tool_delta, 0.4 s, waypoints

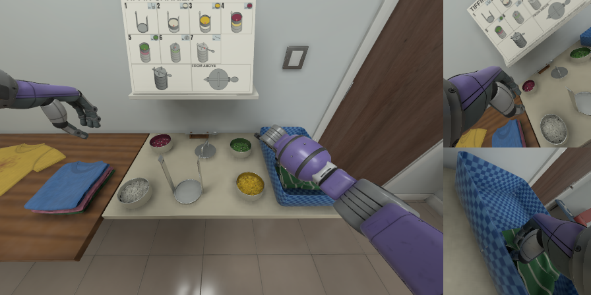R 276 508 456, 8 99 -8, 84 -2 55, 19, tips 15 30 124, 21 64 125, 4 64 126, -13 62 121. L -328 208 302, 1 99 14, -8 14 -99, 24, tips 15 -27 124, 21 -66 125, 4 -66 125, -13 -67 122. Base. Head 0 42. Camera 1331, 0 67 74, 100 0 0

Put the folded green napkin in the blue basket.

R496513453495505477514t500493500i500508500m500507500r500509500 L500500500t500500500i500500500
